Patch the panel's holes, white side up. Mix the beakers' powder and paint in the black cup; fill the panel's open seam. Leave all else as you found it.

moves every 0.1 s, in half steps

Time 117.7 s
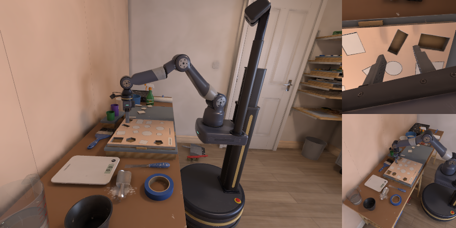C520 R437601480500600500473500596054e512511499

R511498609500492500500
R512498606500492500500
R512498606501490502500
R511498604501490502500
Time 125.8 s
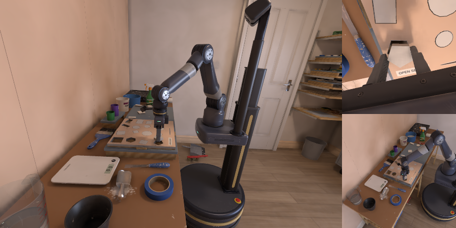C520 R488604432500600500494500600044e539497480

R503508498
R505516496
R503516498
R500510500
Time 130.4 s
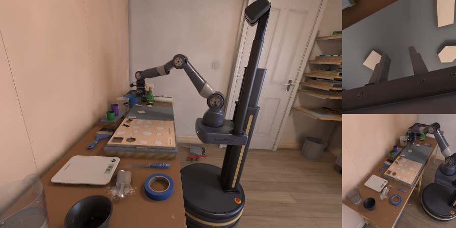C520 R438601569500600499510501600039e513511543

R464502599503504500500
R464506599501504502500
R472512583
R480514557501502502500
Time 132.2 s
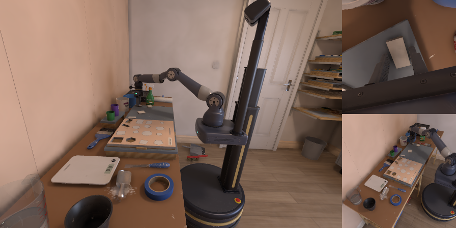C520 R430611593500600500513500599039e504533556

R503510500
hold
hold
R502498499500500500484
hold
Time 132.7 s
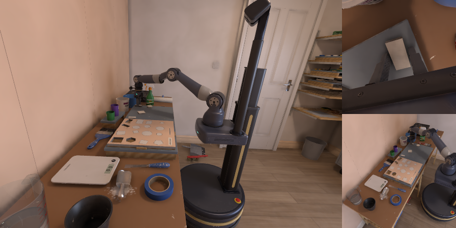C520 R430612593500600500513500599033e504534556

hold
hold
R502496499
R502480499500500500493
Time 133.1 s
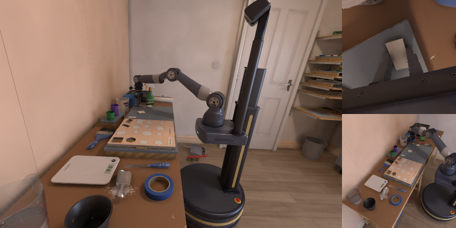C520 R430612593500600500513500599029e504534556

R502460496500498500504
R503444478500486500500
R504440455500472500500
R505458434500466500500
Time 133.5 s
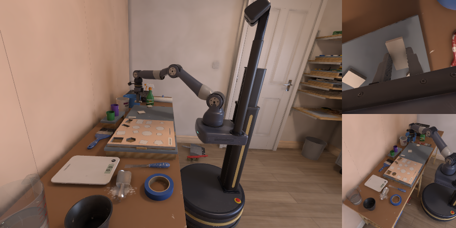C520 R430601586500600500499500600029e506527553

R505484424500464500500
R504496419500464500500
R504498419500466500500
R506498418500466500500
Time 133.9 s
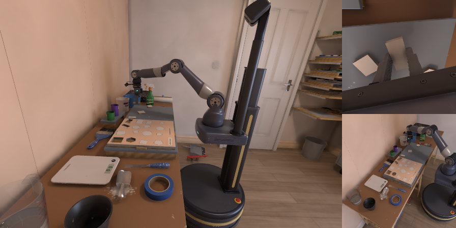C520 R431600569500600501473499596029e508518543

R506498418499464498500
R506498418497464500500
R504498419498466501500
R504498419500464500500
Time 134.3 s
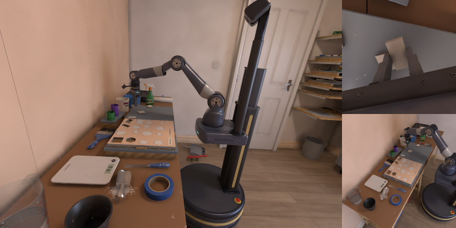C520 R432600551500600500447500585029e510512535

R504498419500464500500
R503498418500464500500
R505498416500464500500
R504500419500466500500
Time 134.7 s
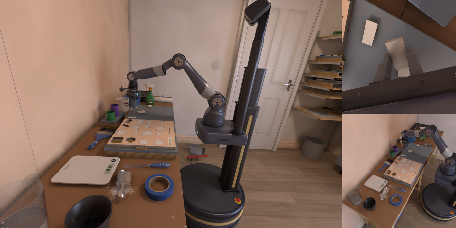C520 R432600532500600501426500567029e511510526

R504498419498466501500
R506496421498466501500
R506498421500464500500
R506500421500464500500
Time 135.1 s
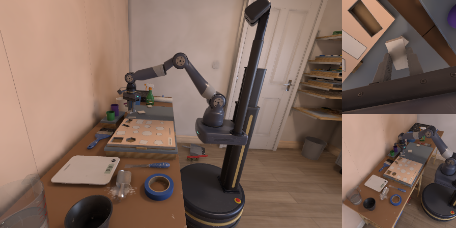C520 R433600514500600501411500545029e511508517

R506502421500464500500
R504506425500468500500
R504514432497472500500
R504514452497478500500
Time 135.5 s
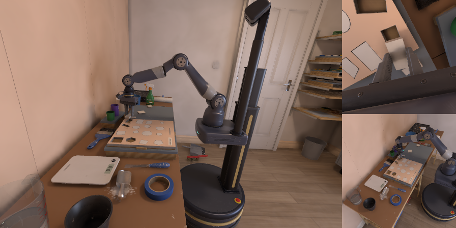C520 R434602498500600500403500523029e511510510

R502508473500486500500
R502504489500494500500
hold
hold
hold
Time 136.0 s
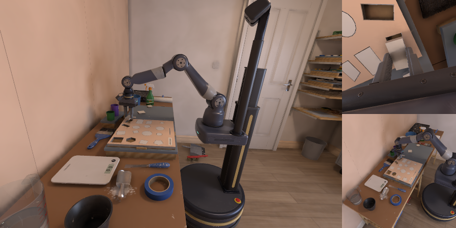C520 R434603496501600500402501519029e510510508

hold
hold
R502498503
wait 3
R504508499
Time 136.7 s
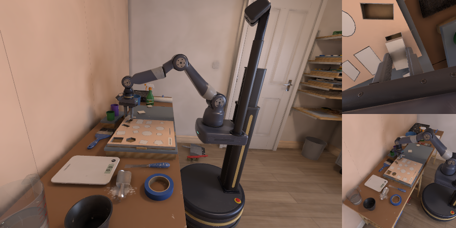C520 R434603496501600500402501519029e510510508

R506518498
R505518496
R502510499
R501506502
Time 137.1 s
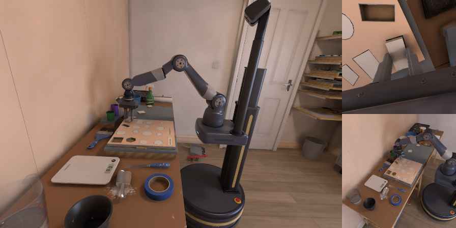C520 R434607495501600500402501519029e510511507

R502506503
R501508502
R501508502
R503504500
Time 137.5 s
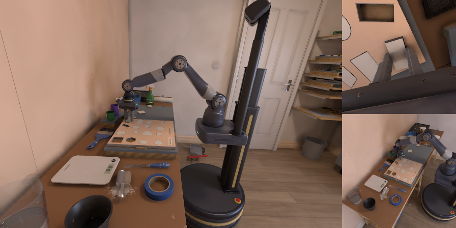C520 R434609496501600500402501519029e509512507

R503500500
hold
hold
R501498502501500502510
R501498502501500502506
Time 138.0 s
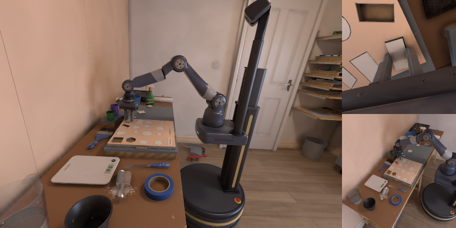C520 R434609496500600500402500519032e509512507

hold
hold
R503492500
R503482500
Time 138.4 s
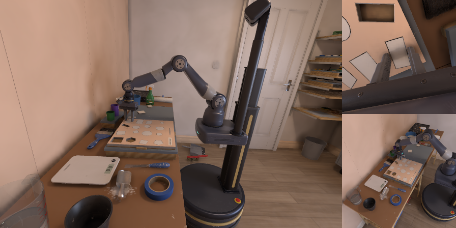C520 R434609496500600501402500519035e509512507

R502470509
R500464520500496500500
R501470534500488500526
R503482548500476500500
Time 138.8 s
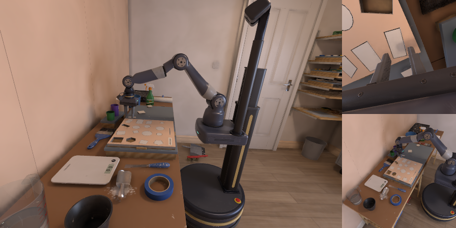C520 R434603499500600501401500514037e511509509

R503492560500468500500
R500502567500468500500
R501510564500476500500
R501514552500486500500
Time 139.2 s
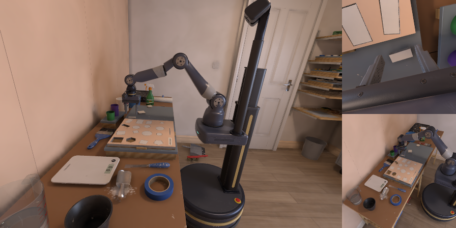C520 R434603513500600500400500493061e511509516

R501512534
R502506516
hold
hold
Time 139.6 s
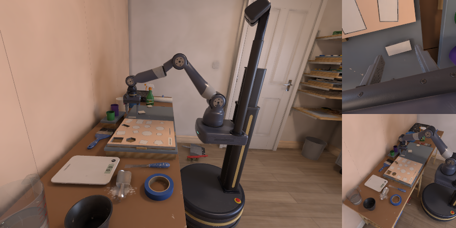C520 R434605518500600500400500490061e511509518

R503518498
R503536498500498500500
R502534499
R502522499
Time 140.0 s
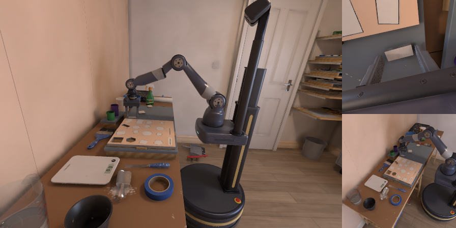C520 R434611517500600500401501489061e509511518

R502510499
R501504502
hold
hold
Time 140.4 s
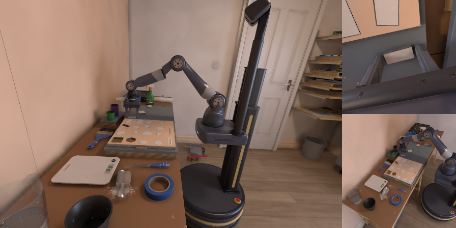C520 R434612517500600500401500489061e508512518

R503498500498500501484
hold
hold
hold
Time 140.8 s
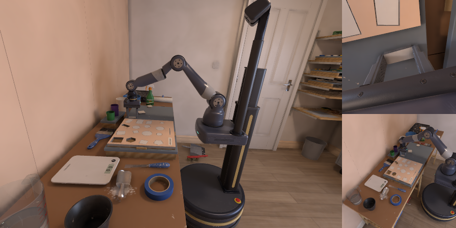C520 R434612517500600500401500489051e508512518

R501496502
R501480502500500500493
R502460496500502500504
R503444478500510500500
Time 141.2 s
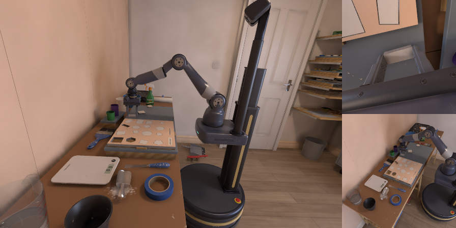C520 R434607516500600500400500491051e510510518

R502442456500518500500
R501460442500526500500
R499484436500532500500
R500498433500534500500
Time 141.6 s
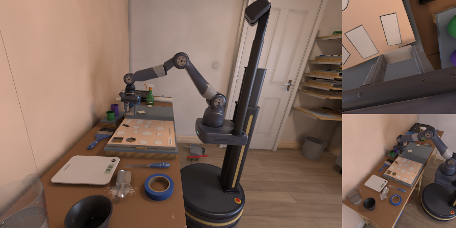C520 R434600503500600500401500512051e512508512

R501500432500536500500
R501500432500536500500
R500500430498534501500
R502506429498530501500
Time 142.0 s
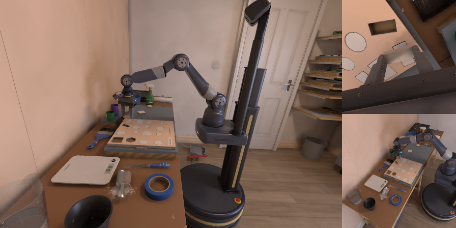C520 R433601487499600500407499538051e511510505

R501512432500524500500
R502514449499516498500
R502510466497508500500
R501506484498504501500
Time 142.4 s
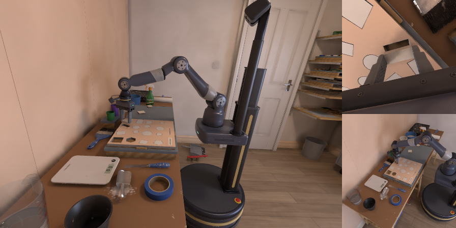C520 R433604477500600500412500547051e510514499

hold
hold
hold
R503506500
R504516499
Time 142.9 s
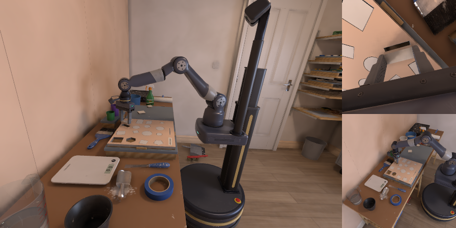C520 R433605477500600500412500548051e510514498

R504516499
R503510500
R501508502
R501508502
